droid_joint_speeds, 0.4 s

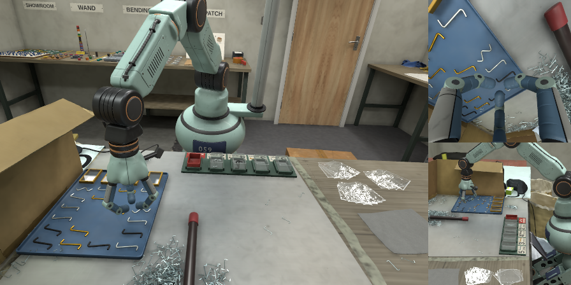R joints 18 36 80 6 52 -42, 543 -172 64, 4 1 -100, 93 36 4, 18, tips 0 -17 133, 15 8 132, -15 8 133. Torso joints 168. Base. Camera 1017 14 488, -89 1 -45, -1 100 4

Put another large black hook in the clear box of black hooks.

[0.13, 0.53, -1.02, -0.01, 0.47, 0.56, 0.87, 0.000, 0.000, 0.000, 0.000, 0.000, 0.000, 0.000, 0.000, 0.000, 0.000, 0.000, 0.000, 0.000]
